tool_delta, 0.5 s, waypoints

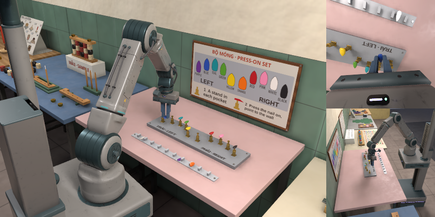R 16 675 1269, 0 100 0, -92 0 39, 12. Base. Camera 1581, 0 45 89, 100 -1 0

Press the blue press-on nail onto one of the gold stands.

R445489501499500537488 B500500500
